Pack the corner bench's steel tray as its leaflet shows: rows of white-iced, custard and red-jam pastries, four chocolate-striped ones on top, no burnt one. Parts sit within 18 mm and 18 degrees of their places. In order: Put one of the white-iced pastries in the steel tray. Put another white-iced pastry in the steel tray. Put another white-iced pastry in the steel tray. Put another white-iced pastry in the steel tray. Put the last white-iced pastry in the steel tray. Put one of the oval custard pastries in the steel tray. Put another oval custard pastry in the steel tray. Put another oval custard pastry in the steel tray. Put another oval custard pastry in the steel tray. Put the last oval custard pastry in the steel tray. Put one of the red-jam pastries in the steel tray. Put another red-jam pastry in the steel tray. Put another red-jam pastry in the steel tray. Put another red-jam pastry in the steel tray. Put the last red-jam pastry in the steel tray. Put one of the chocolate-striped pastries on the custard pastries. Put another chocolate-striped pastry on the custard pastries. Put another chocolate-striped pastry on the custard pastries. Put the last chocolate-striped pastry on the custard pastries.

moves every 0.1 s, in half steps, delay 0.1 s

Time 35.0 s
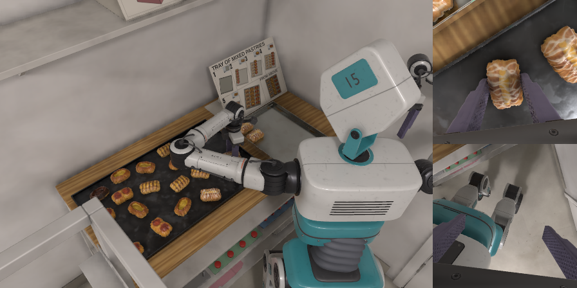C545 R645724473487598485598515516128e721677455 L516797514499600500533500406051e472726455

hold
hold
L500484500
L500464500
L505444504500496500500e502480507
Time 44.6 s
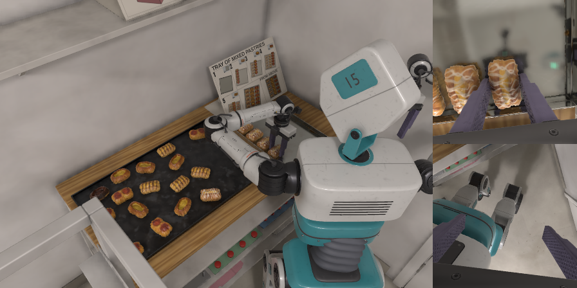C545 R645724473487598485598515516128e721677455 L567797523500600500566500425047e499730488

hold
hold
hold
L500482500
L500452500500502500500
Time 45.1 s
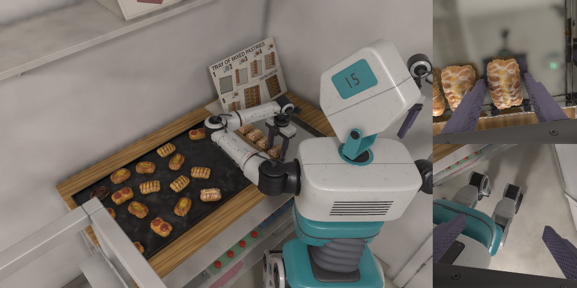C545 R645724473487598485598515516128e721677455 L567797523500600500566500425062e499730488

L482432491501506498500
L454432474502512497500
L430444460502518497500
L416464451501518496500
L408478445501518496500e420484411
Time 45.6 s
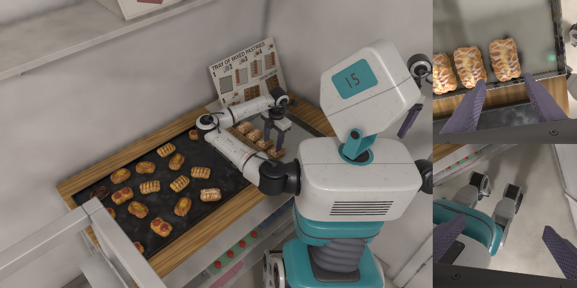C545 R645724473487598485598515516128e721677455 L558781518502600502559501420062e490724482

Re502494501 L407488441501518496500
L409492438501518496500
L410496436500518497500
L413498433500518497500
L416498433501518496500
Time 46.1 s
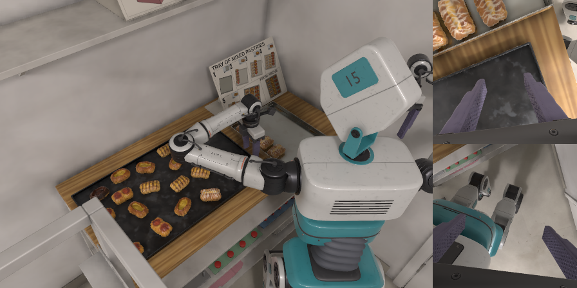C545 R645724473487598485598516516128e721676455 L533778502507600504545500411062e470720452

L416500428501518496500
L419502425500518497500
L422504425500518497500
L424508422500518497500
L427514421501518496500
